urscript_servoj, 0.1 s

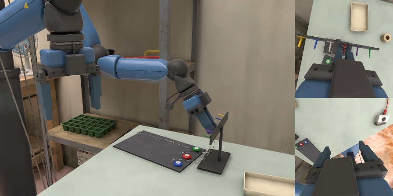R joints -24 48 62 0 -110 24, 633 30 303, 0 0 -100, 0 -100 0, 94. L joints 27 22 69 1 -57 -3, 632 493 133, 52 24 -82, 42 -91 0, 14. Torso joints 801. Camera 1145 -164 478, -76 58 -28, 61 79 -1
servoj([-0.4181, 0.8380, 1.0895, -0.0001, -1.9277, 0.4182]) # right
rq_move(0) # right
servoj([0.4734, 0.3887, 1.2129, 0.0259, -0.9965, -0.0478]) # left
rq_move(216) # left
set_torso([0.801])

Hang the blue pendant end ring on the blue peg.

servoj([0.4739, 0.3869, 1.2183, 0.0262, -1.0000, -0.0483]) # left
rq_move(254) # left
